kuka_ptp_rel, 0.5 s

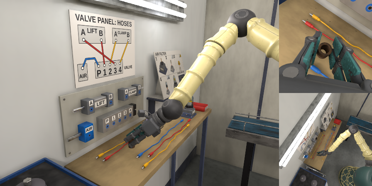R joints 129 26 30 116 29 30 115, 818 -101 75, 71 24 -66, 31 -95 -1, 28. Torso joints 629. Camera 382 558 485, 50 -83 -24, -86 -51 0

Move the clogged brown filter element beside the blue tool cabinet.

PTP_REL {A1 -3.39, A2 -11.51, A3 5.45, A4 -4.48, A5 6.23, A6 4.20, A7 3.22}
GRIP(22.3)
